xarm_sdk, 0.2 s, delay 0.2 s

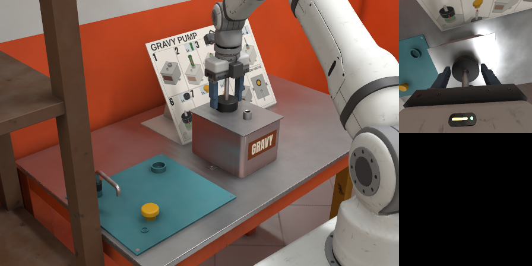R 693 -247 917, 0 0 -100, -4 -100 0, 71. Base. Camera -231 582 1480, 69 -55 -47, -62 -78 1
arm.set_servo_cartesian([692.7, -246.8, 916.8, 179.9, 0.0, -2.3])
arm.set_gripper_position(550)
base.move(0.0, 0.0, 0.0)

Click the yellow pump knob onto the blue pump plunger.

arm.set_servo_cartesian([692.3, -246.2, 942.0, 179.6, -0.4, -1.9])
